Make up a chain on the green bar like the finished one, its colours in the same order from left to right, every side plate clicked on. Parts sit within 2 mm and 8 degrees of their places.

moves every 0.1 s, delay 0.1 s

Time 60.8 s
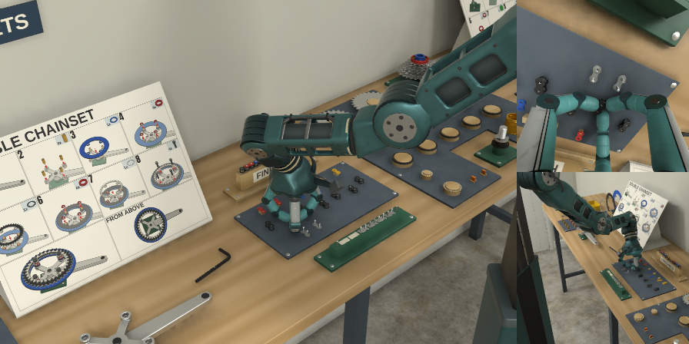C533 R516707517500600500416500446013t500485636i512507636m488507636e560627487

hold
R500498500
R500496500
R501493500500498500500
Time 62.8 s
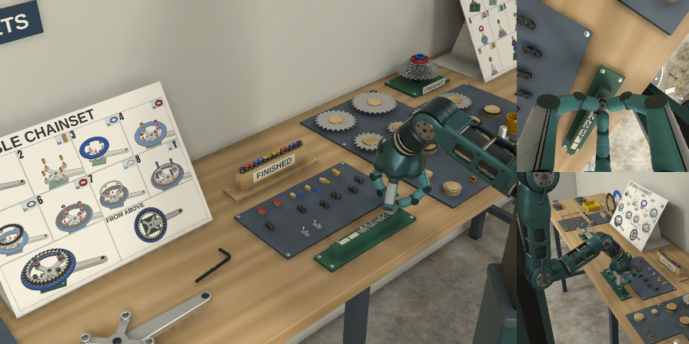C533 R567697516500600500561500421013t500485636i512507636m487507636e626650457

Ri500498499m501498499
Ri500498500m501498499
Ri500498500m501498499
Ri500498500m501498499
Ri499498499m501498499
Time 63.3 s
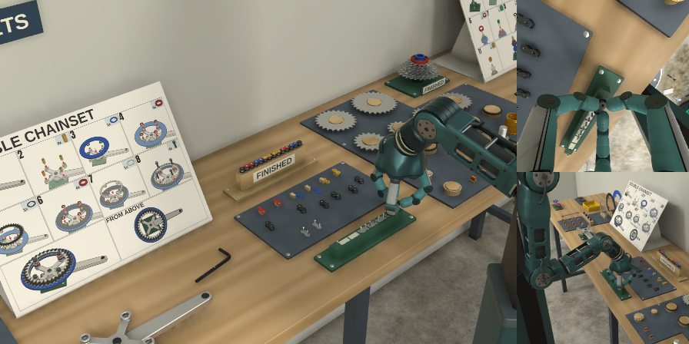C533 R567697516500600500561500420013t500485636i513507636m487507636e626650457

R500501500500499500500i499498499m501498499
Ri499498499m501498499
R501500500i500498499m501498499
Ri500498499m501498499
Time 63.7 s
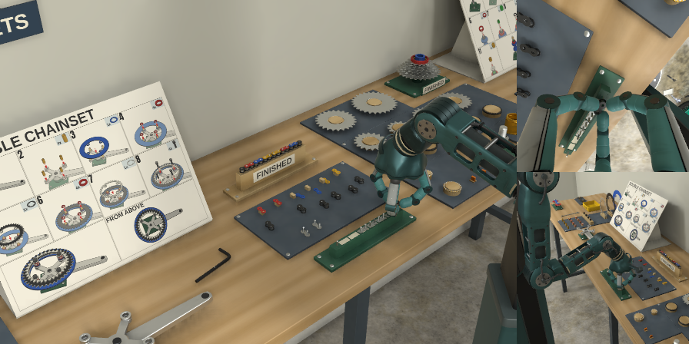C533 R568697516500600500561500421013t500485636i512507636m487507636e626650457

R500500500i500498499m501498499
R500501501t500503498i500498500m501498499
R500502501
R500503500
Ri499498499m501498499
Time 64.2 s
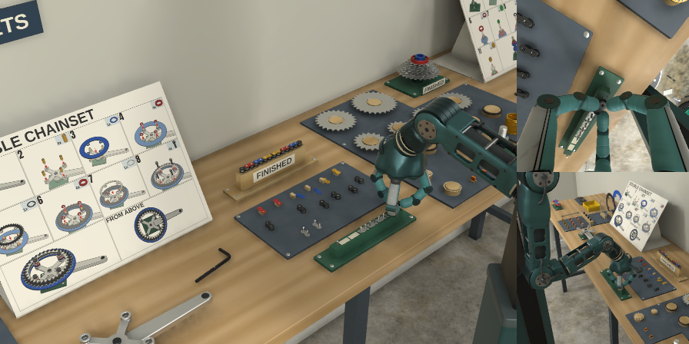C533 R568697516500600500561500421013t500485636i513507636m487507636e626650457

R500502500i499498499m501498499
Ri499498499m501498499
Ri500498499m501498499
Ri500498499m501498499
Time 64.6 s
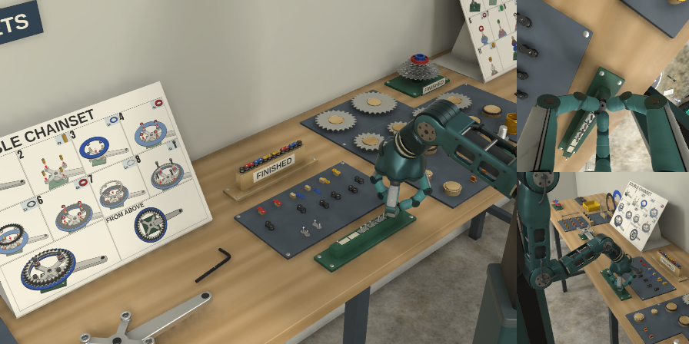C533 R567698516500600500561500421013t500485636i512507636m487507636e626650457

Ri500498499m501498499
Ri500498499m501498499
Ri500498500m501498499
Ri500498500m501498499
R500502500i500498500m501498499
R500504500i499498499m501498499
R500505500i499498499m501498499
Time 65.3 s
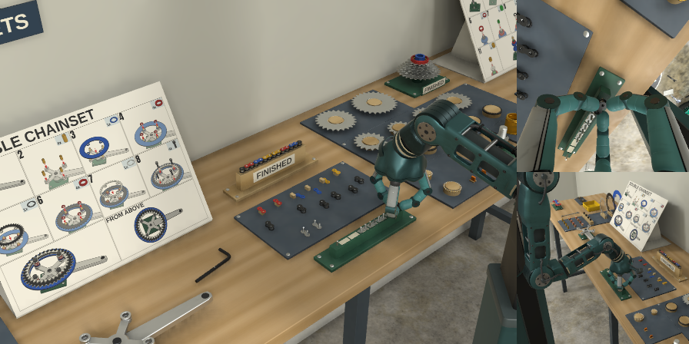C533 R567698516500600500561500421013t500485636i513507636m487507636e626650457

R500504500i499498499m501498499
Ri500498499m501498499
Ri500498499m501498499
Ri500498499m501498499
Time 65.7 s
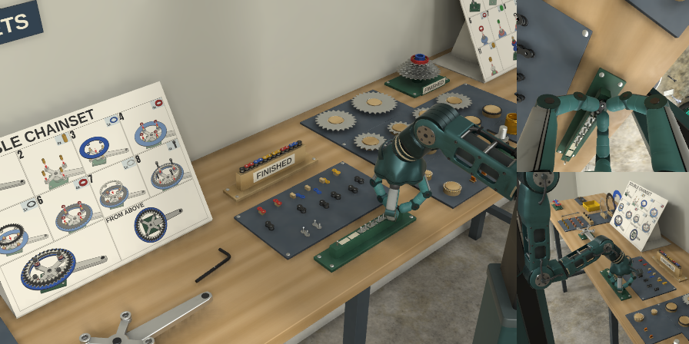C533 R567700516500600500561500421013t500485636i513507636m487507636e626650457

Ri500498500m501498499
Rt500502499i500499500m501498499
Rt500501500m501499500
Rt500499500m499500500
Ri501501500m499501500
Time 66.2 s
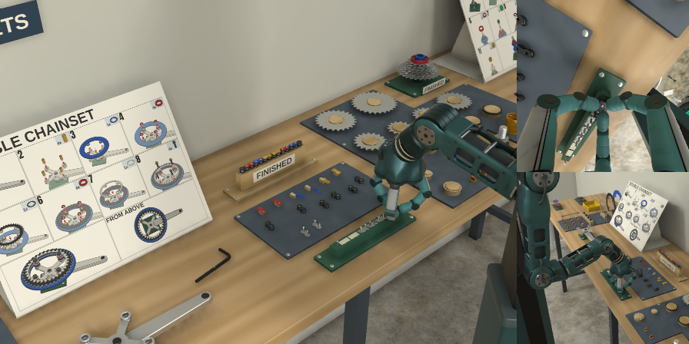C533 R567700516500600500561500421013t500485636i513507636m487507636e626650457

Rt500498500i502501500m498501500
Rt500497500i503502500m497502500
Rt500497500i503502500m497502500
Rt500497500
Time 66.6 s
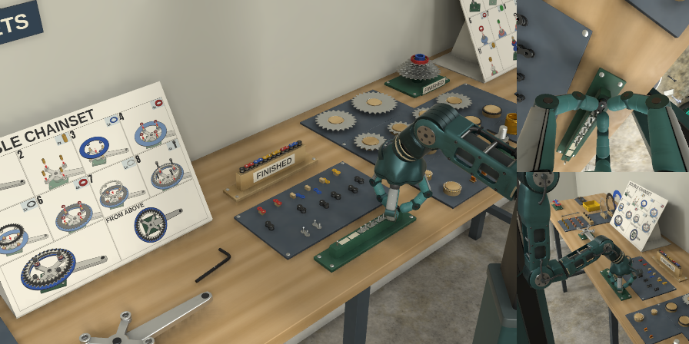C533 R567700516500600500561500421018t500482637i515509636m485509636e626650457

hold
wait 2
R500499500
R500497500
R500494500
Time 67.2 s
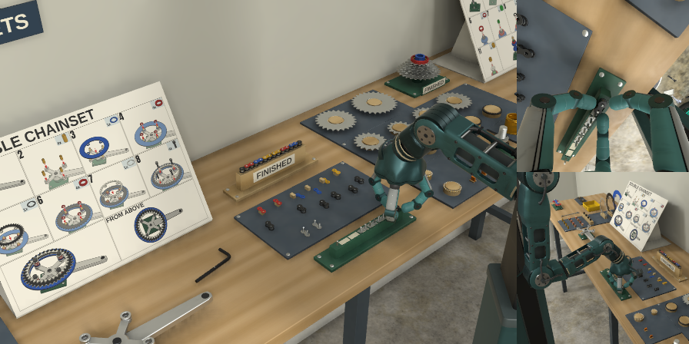C533 R567700516500600500561500421022t500480637i516510636m483510637e626650457

R500491500
R497492500500502500500
R493495500500507500500
R485497499500516500500
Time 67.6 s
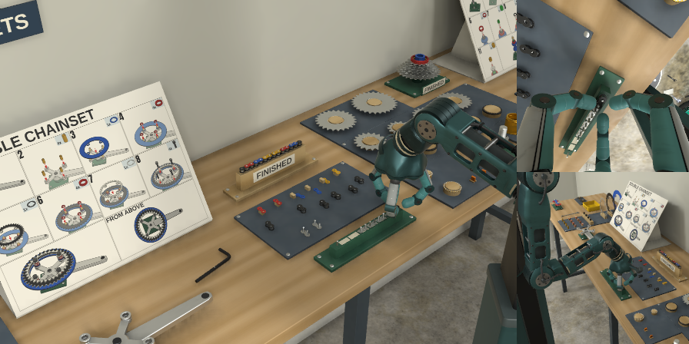C533 R567697516500600500560500420022t500480637i516510636m483510637e626650458

R477499498500525500500
R467501498500535500500
R460502498499544500500
R454503497500550500500
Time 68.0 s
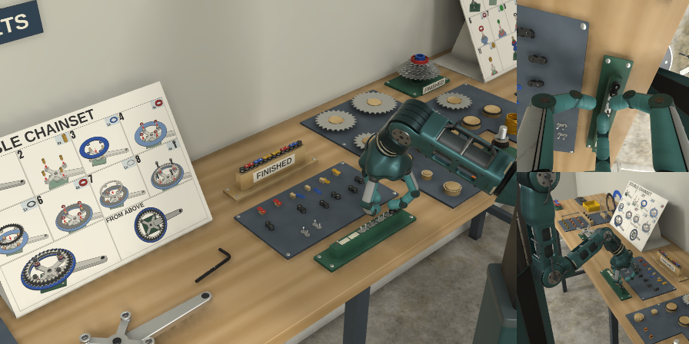C533 R558696515500600500529500404022t500480637i516510636m483510636e619651465

R451505497500552500500
R455507497500549500500
R460509498500545500500
R469509499500536500500
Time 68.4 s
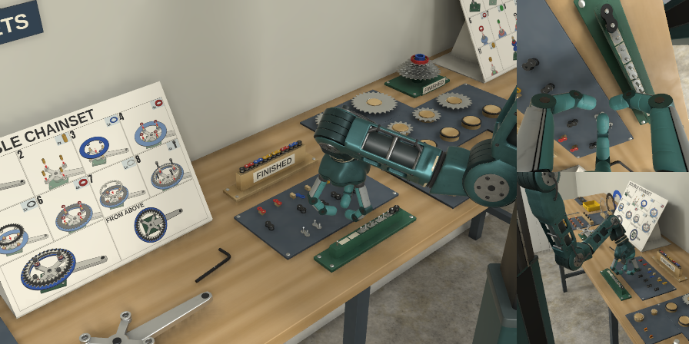C533 R538699514500600500458500409022t500480637i516510636m483510637e593647475

R478507499500526500500
R487505499500515500500
R494503499499507500500
R498502500
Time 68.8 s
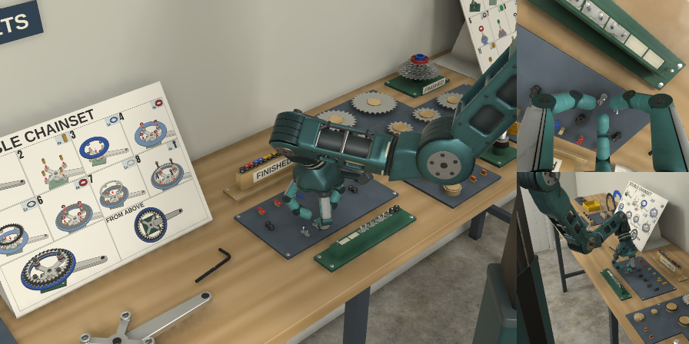C533 R527702513501600501424501435022t500480637i516510636m483510637e576640480

hold
hold
hold
hold
R501504499500499500500
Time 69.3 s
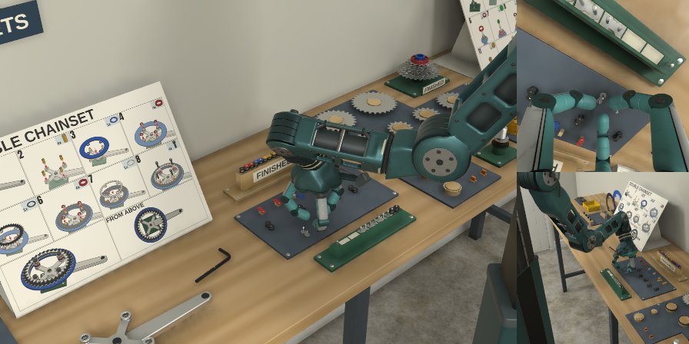C533 R527702513500600500424500435022t500480637i516510636m483510637e576640480

R501507499500497500500
R501509500
R500509500500498500500
R500507500
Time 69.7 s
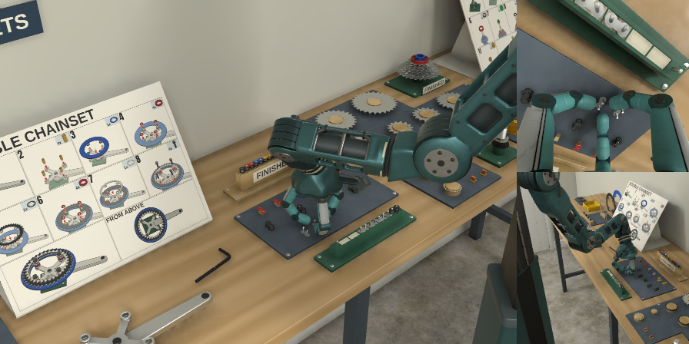C533 R527706513500600500426500433022t500480637i516510636m483510637e576640480

R500504500
hold
Ri501500500
hold
Rm499501500
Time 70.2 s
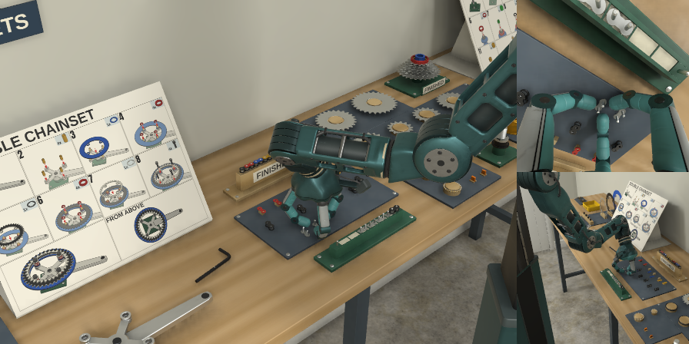C533 R527707513500600500426500432022t500480636i517510636m484510636e576640480

Rt500503500i498499500m502499500
Rt500505500i496498500m504498500
hold
Rt500504500i496498500m504498500
Rt500504500i496498500m504498500
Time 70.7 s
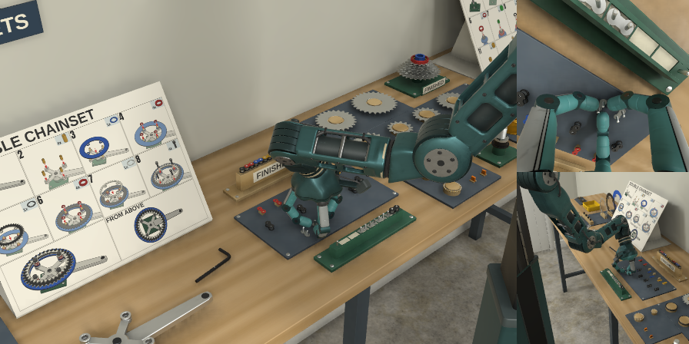C533 R527707513500600500426500433014t500485636i514508636m487508636e576640480

Ri496498500m504498500
Rt500500499i499499499m501500499
Ri498499498m502499498
Rt500501498
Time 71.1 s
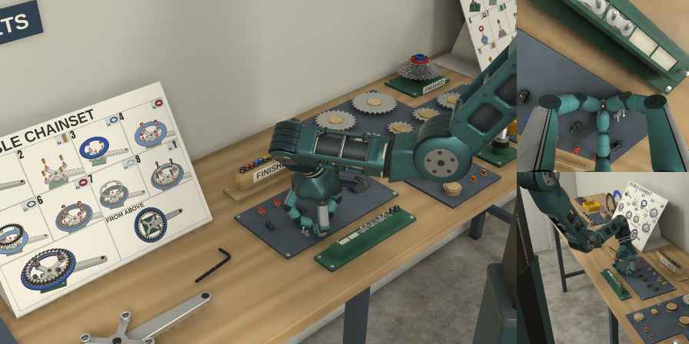C533 R527706513500600500426500433012t500486637i512507637m488507637e576640480

hold
hold
R500499500
R500497500
R501492500501498501500
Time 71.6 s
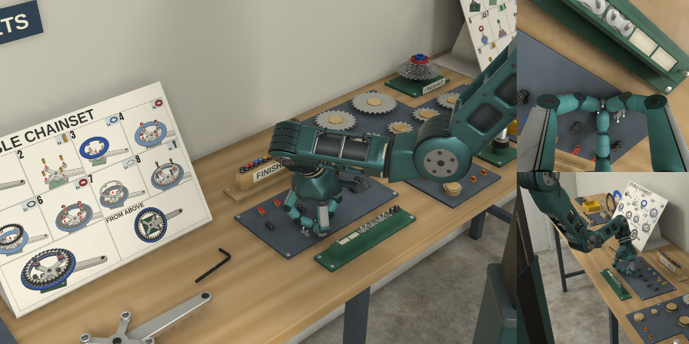C533 R527706513500600500426500433012t500485636i512507636m488507636e576640480

R502488498501495501500
R506486495500487500500
R509485492500478499500
R513486489500468500500
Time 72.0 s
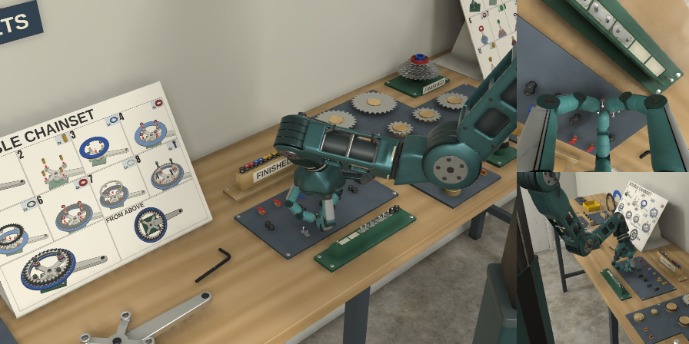C533 R529701511500600500436500423012t500485636i512507636m488507636e580642478

R516488486500460500500
R520491484500453500500
R521494482500449500500
R520497483500450500500
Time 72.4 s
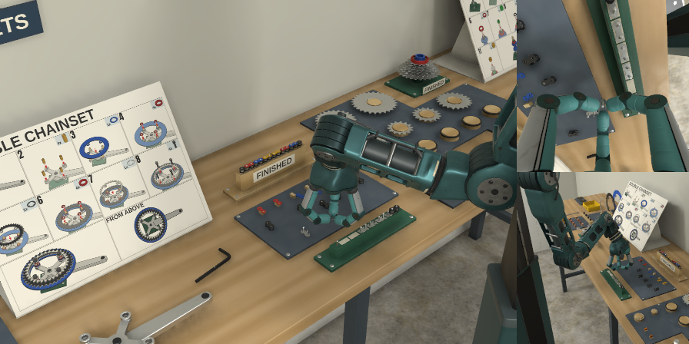C533 R537696504500600500503500400012t500485636i512507636m488507636e601649471

R519499485500454500500
R515500488500462500500
R511501490500471500500
R507504494500482500500
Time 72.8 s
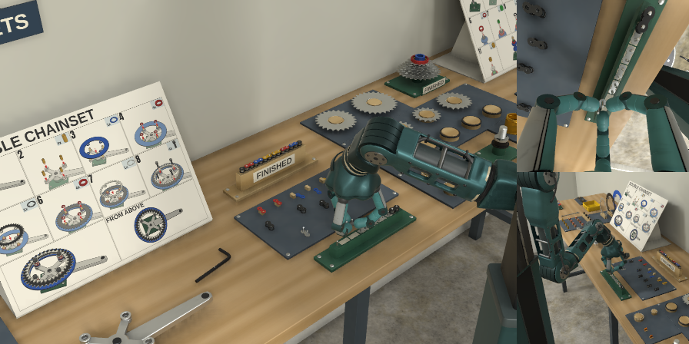C533 R544696499500600500557500418012t500485636i512507636m488507636e616651467

R504506497500491500500
R502508499
R501508500499499500500
R500507500
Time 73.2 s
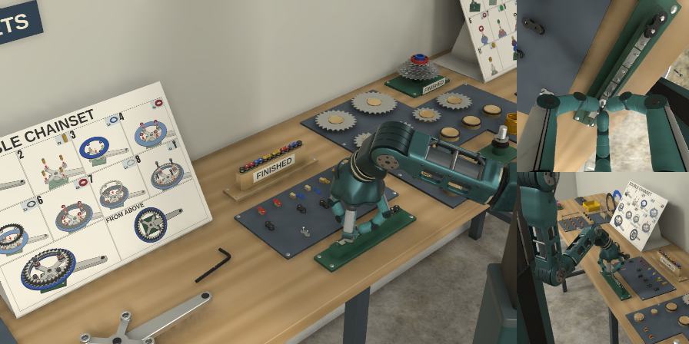C533 R545699498500600500564500423012t500485636i512507636m488507636e619651466

R500504500
R500502500
hold
R500500500
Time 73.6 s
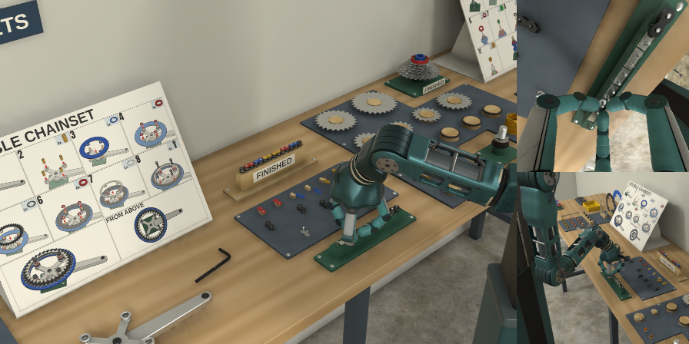C533 R545700498500600500564500423012t500485636i512507636m488507636e619651466

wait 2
Rt500501500i499499500m501499500
Rt500499500i499500500m501500500
Ri501501500m499501500
R500499499t500498500
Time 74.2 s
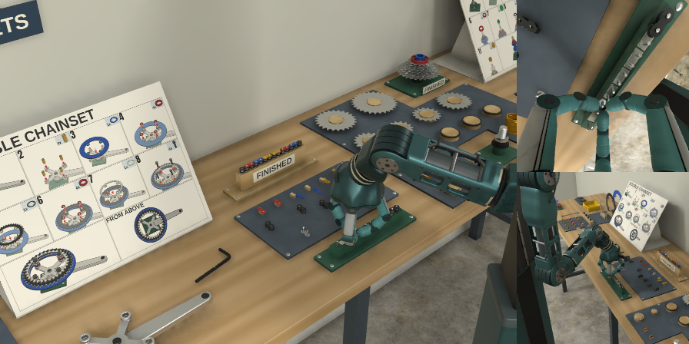C533 R545700498500600500564500423012t500485636i512507636m488507636e619651466

R501498498t500499500
R502499497i501501500m498501500
R502501498
R501503499
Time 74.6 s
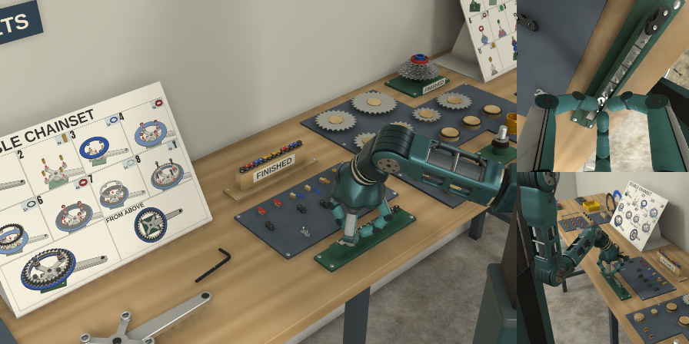C533 R546700497500600500564500423015t500484636i513508636m486508636e620651466

R501503499
R501502498t500499501
R500502497t500499502
R500501497
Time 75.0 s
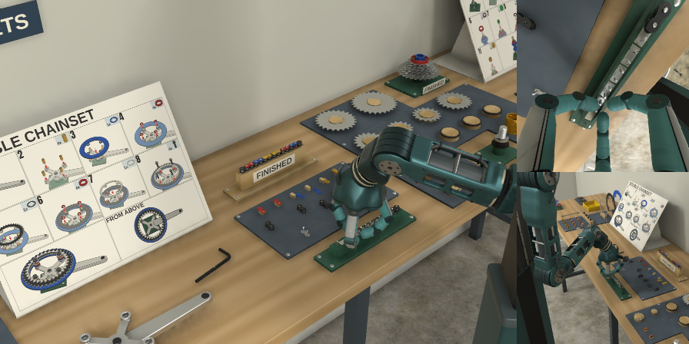C533 R546700497500600500564500423015t500484635i514508636m486508636e620651466

R501501497i501501501
hold
R501501500t500499501
R500500502
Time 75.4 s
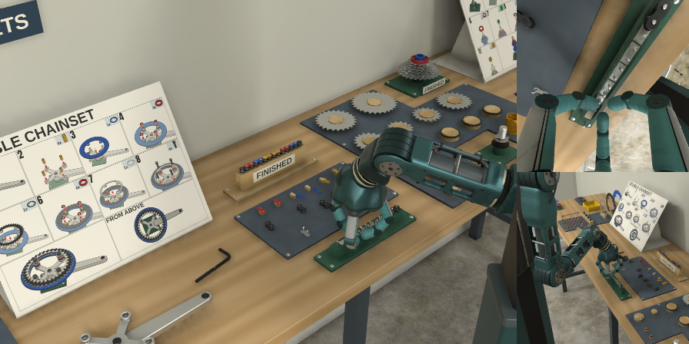C533 R546700496500600500564500423016t500483636i514508636m486508636e621651466

R500499502
hold
hold
hold
R499498500t500497500i502501500m497502501
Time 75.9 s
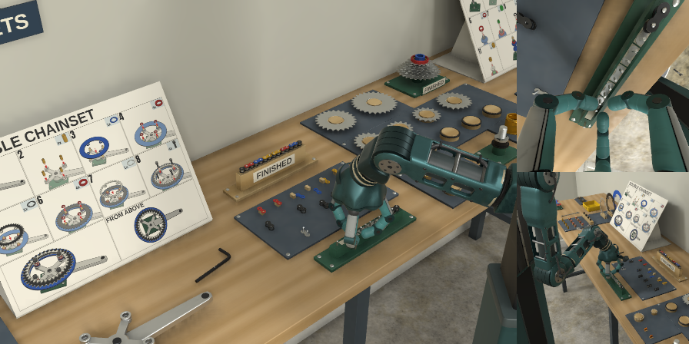C533 R546700497500600500564500423017t500483637i514508637m486508636e620651466

R499496500
R500493500i502501500
R500491501501501500500
R498493501500504500500
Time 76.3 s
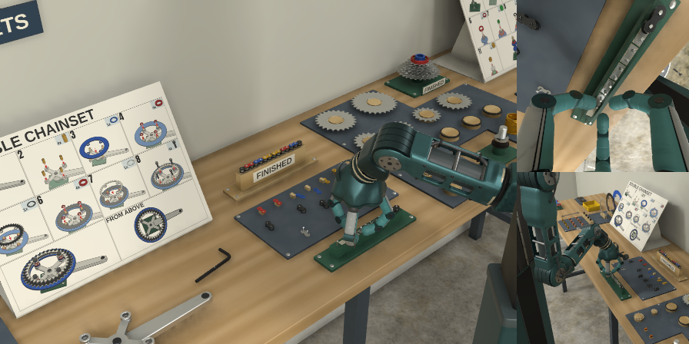C533 R546698497500600500564500423022t500480637i516509637m483510637e620651466

R495495502500508500500
R491498504500516500500
R486500506500526500500
R480501509500536499500
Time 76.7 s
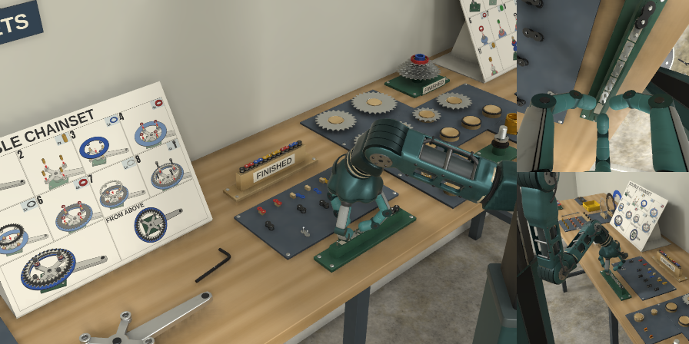C533 R543696498500600500549500413023t500480637i517510637m483510637e616651467

R476501510500544499500
R473503512500549500500
R472505512500551500500
R473507512500550500500
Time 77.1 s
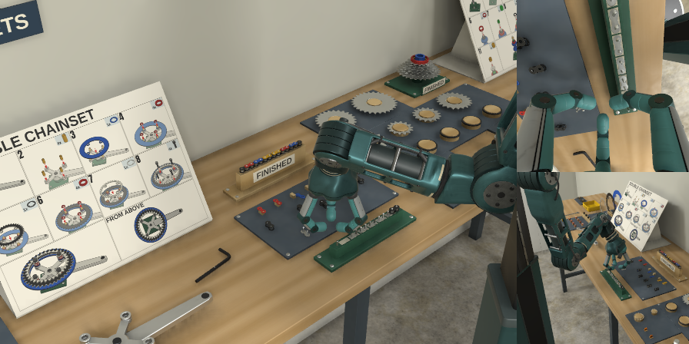C533 R531698503500600499475499403023t500480637i517510637m483510637e591647472

R476508511501545500500
R481508509501537500500
R486508507500528500500
R492506504500518500500
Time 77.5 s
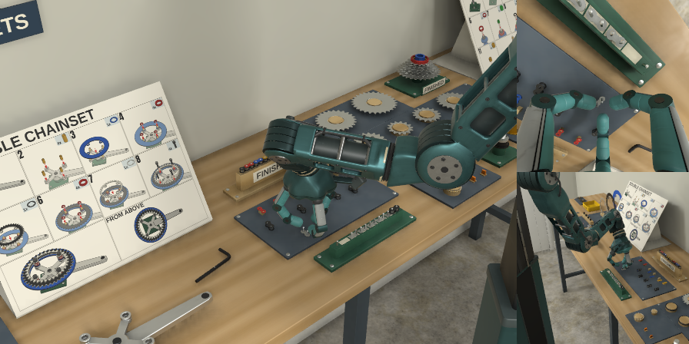C533 R523701506500600500430500428023t500480637i517510637m483510637e576640477

R496504502500510500500
hold
hold
R500500500
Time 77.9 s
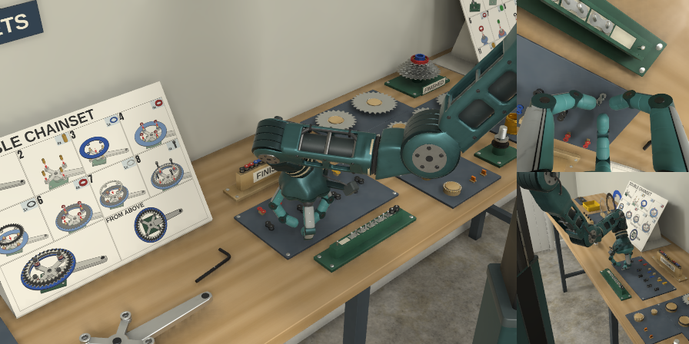C533 R521702507500600500421500438023t500480637i517510637m483510637e570637479

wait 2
R500504500500501500500
R500507500500502500500
R500509500500502500500
R500509500500502500500
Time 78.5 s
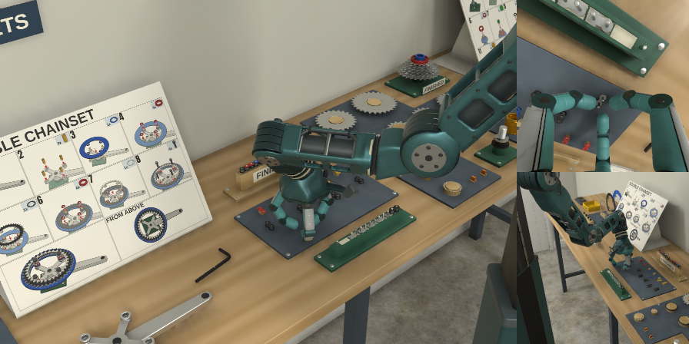C533 R521704507500600500421500439023t500480637i517510637m483510637e570637479

R500506500
R500503500
hold
hold
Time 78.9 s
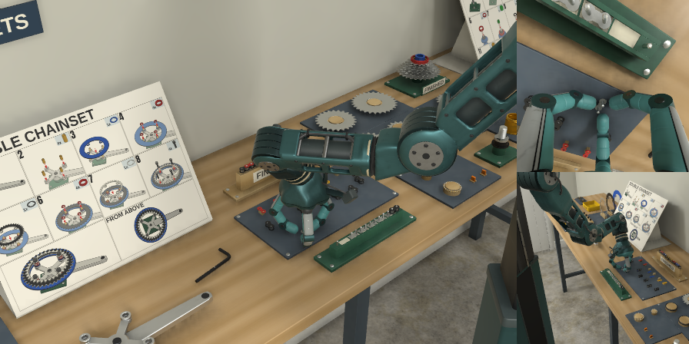C533 R521706507500600500419500441023t500480637i517510637m483510637e569636480

Rt500504500i498499500m503499500
Rt500506500i496497500m504497500
hold
R500501500t500504500i496498500m504497500
Rt500504500i496498500m504498500
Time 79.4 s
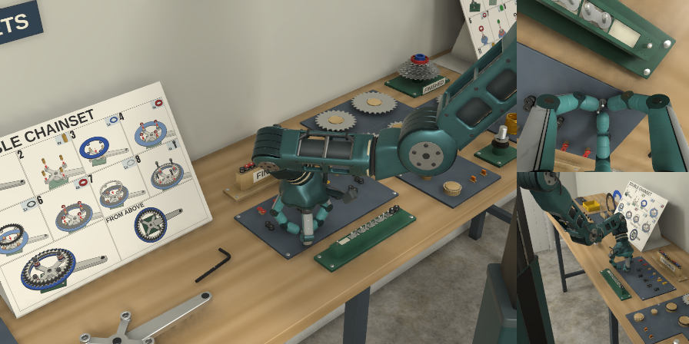C533 R521706507500600500420500441014t500485636i514508636m486508636e569636480

Rt500504500i496498500m504498500
Rt500501498i498499498m502499498
Ri497498497m503498497
hold
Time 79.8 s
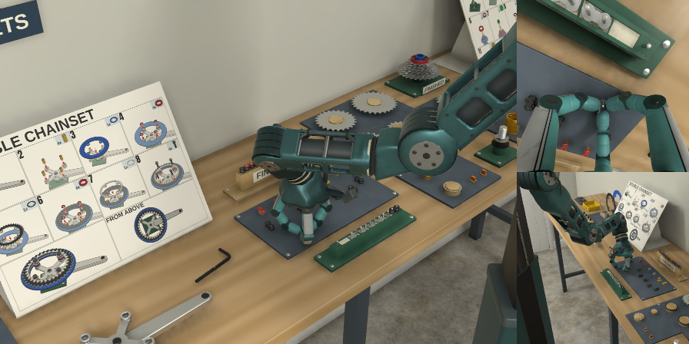C533 R521706507500600500420500441012t500486637i512507637m487507637e569636480

Ri498499498m502499498
hold
hold
R500499500
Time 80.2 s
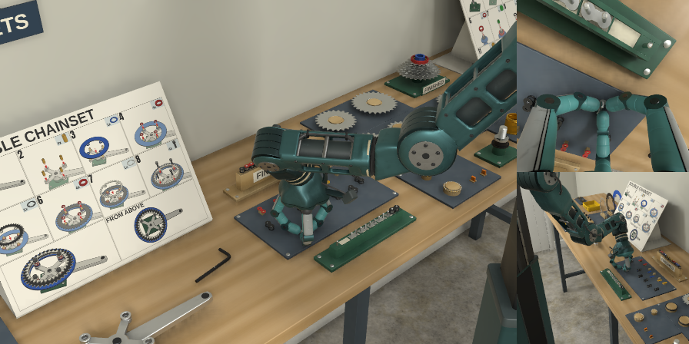C533 R521707507500600500420500441012t500485636i512507636m488507636e569636480

R500497500
R501492499500498500500
R502488499500495500500
R505486497500489500500
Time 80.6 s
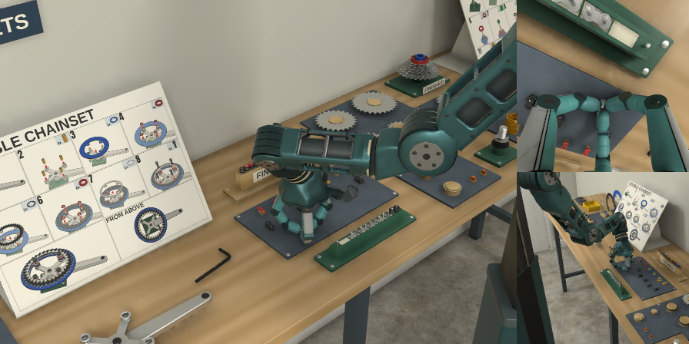C533 R521705507500600500420500440012t500485636i512507636m488507636e570636479

R508486494500481500500
R512487491500470500500
R516488489500461500500
R520491487500454500500
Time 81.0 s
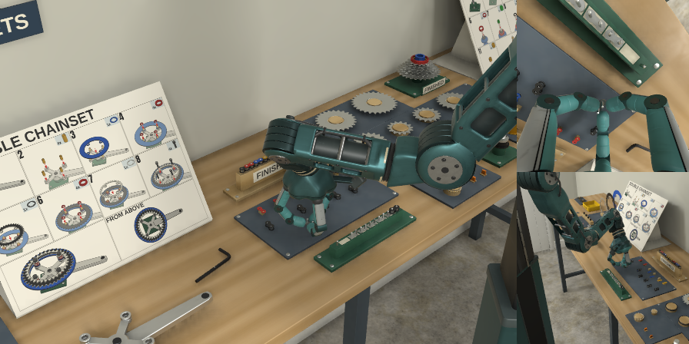C533 R524699505500600500440500420012t500485636i512507636m488507636e578642476

R522494485500450500500
R521496485500449500500
R520498486500450500500
R518500488500456500500
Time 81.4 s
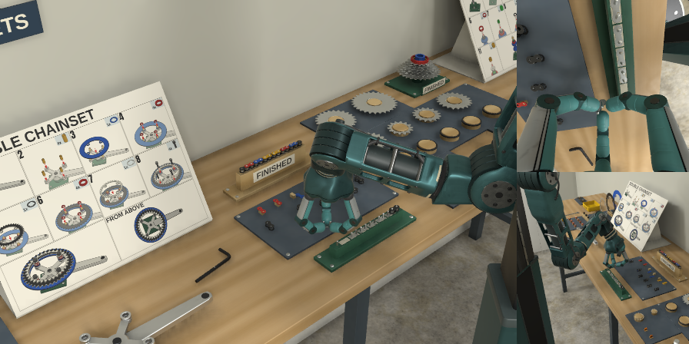C533 R533696499500600500507500400012t500485636i512507636m488507636e598649470

R515501490500465500500
R510502493500475500500
R506504496500484500500
R503506498500492500500
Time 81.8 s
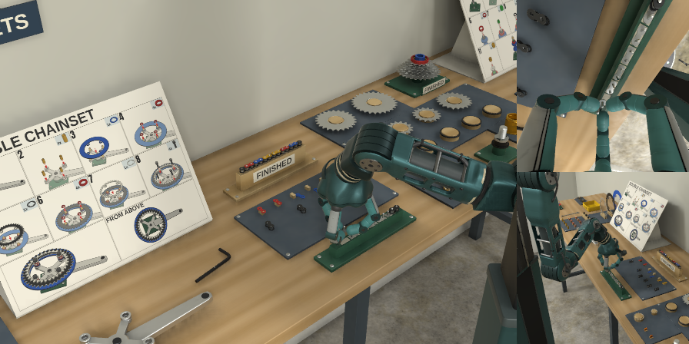C533 R539696495500600500558500418012t500485636i512507636m488507636e613651467

R501508499499497500500
R501508500
R501506500
R500503500
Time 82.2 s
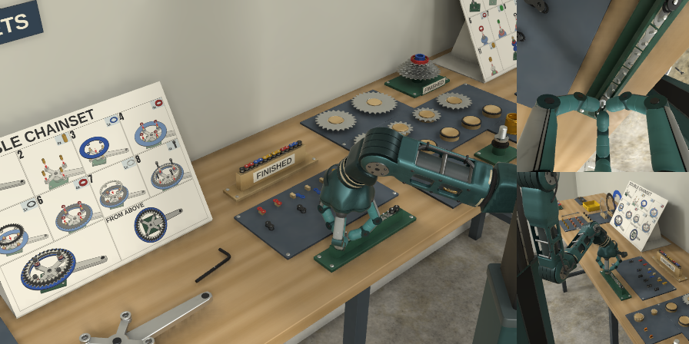C533 R540700494500600500564499423012t500485636i512507636m488507636e615651467

R500502500
hold
R500500500
hold
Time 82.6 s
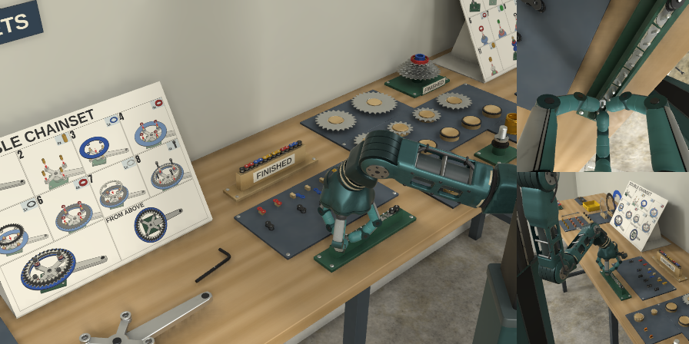C533 R540700494500600500564500423012t500485636i512507636m488507636e615651467

Ri499498499m501498499
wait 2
Rt500501500i499499500m501499500
Rt500499500i499500500m501500500
Ri501501500m499501500
R500499499t500498500
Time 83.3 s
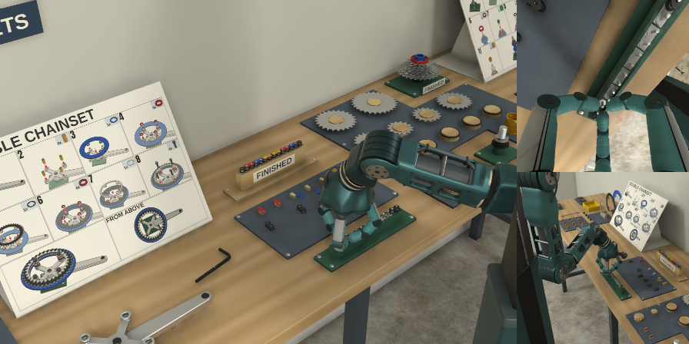C533 R540700494500600500564500423012t500485636i512507636m488507636e615651467

R501498498t500499500i502501500
R502499497m499501500
R502501498
R501503498
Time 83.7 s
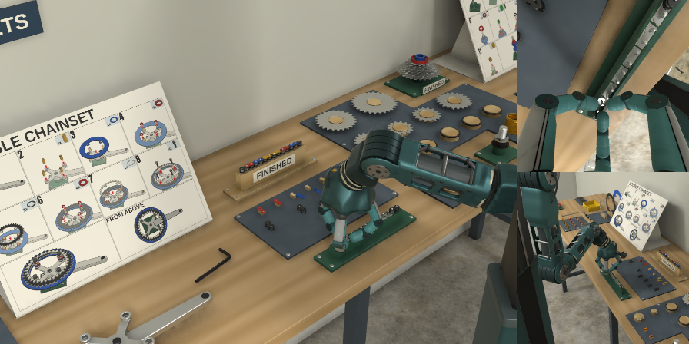C533 R541700493500600500564500423015t500484636i514508636m486508636e616651467

R500503498
R500502498t500499501
R500501498
R501501497i501501501
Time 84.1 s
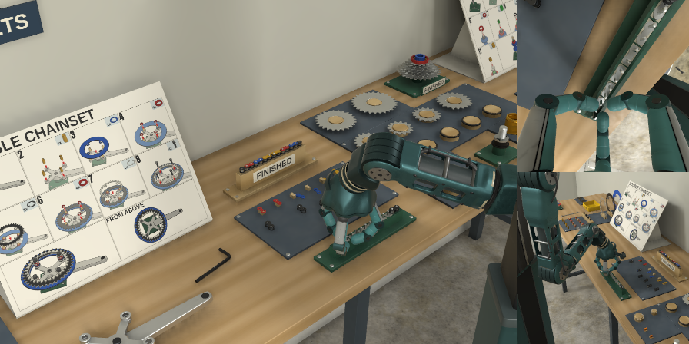C533 R541700493500600500564500423015t500484635i514508636m486508636e616651467

hold
R501502499500500500500t500499501
R500501500
R500499502t500499502
